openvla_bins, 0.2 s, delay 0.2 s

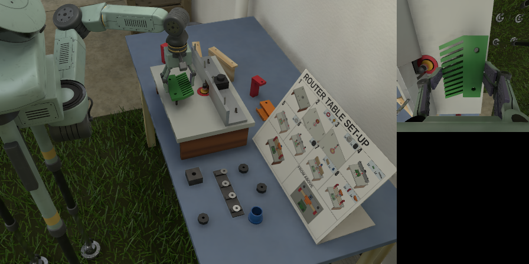R -69 -170 1366, -1 70 71, -96 19 -19, 82. Base. Camera 1030, 1 -70 -71

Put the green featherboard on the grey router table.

129 129 130 130 126 125 154 128 128 128
